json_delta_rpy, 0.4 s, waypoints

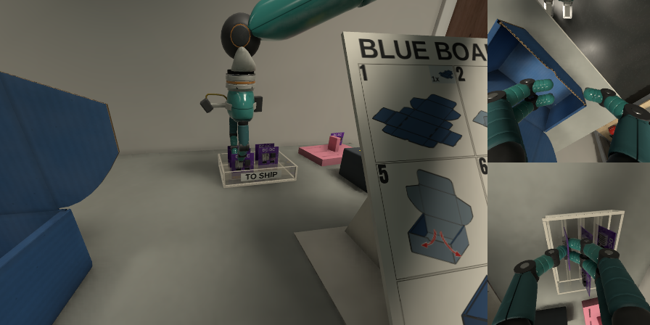R 439 -403 919, 8 -8 -99, 75 -65 12, 0, tips 0 -10 144, 12 7 146, -12 6 146. L 411 138 996, 0 0 -100, -2 100 0, 40, tips 0 29 130, 12 -28 130, -12 -28 130. Base. Head -51 22. Camera 166 -73 1070, 58 -73 -37, -78 -62 0

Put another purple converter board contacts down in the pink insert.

{"right": {"position": {"x": -0.3, "y": 0.0, "z": 5.4}, "thumb": {"thumb_x": 0.0, "thumb_y": 6.5, "thumb_z": -2.0}, "index": {"index_x": 0.0, "index_y": -4.2, "index_z": -2.1}, "middle": {"middle_x": 0.0, "middle_y": -7.1, "middle_z": -3.0}}, "left": {"position": {"x": 0.1, "y": -0.1, "z": 0.1}, "thumb": {"thumb_x": 0.0, "thumb_y": -0.4, "thumb_z": 0.2}, "index": {"index_x": 0.0, "index_y": -0.6, "index_z": 0.0}, "middle": {"middle_x": 0.0, "middle_y": -0.4, "middle_z": -0.5}}, "base": {"forward": 0.0, "left": 0.2, "turn_left": 0.0}}
